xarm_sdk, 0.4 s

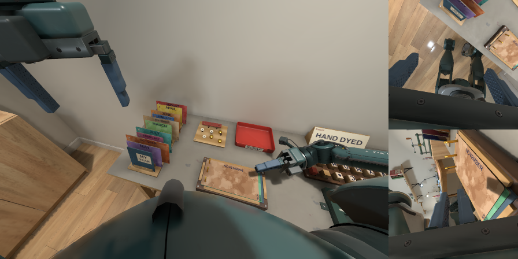R 288 -267 105, 0 96 -28, 13 -28 -95, 15. L 321 145 400, 0 0 -100, 0 -100 0, 110. Base. Head -8 47. Camera 109 -11 528, 68 -10 -73, -14 -99 0
right.set_servo_cartesian([287.7, -267.3, 104.7, -106.6, -7.0, 2.0])
right.set_gripper_position(116)
left.set_servo_cartesian([321.4, 144.9, 399.5, 179.9, 0.0, 0.1])
left.set_gripper_position(850)
base.move(0.0, 0.0, 0.0)
head.move(-8.0, 46.6)

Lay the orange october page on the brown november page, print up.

right.set_servo_cartesian([321.4, -191.9, 110.1, -112.2, -23.4, 5.6])
left.set_servo_cartesian([321.4, 144.8, 399.6, 179.9, 0.0, 0.1])
base.move(0.0, 0.1, 0.0)
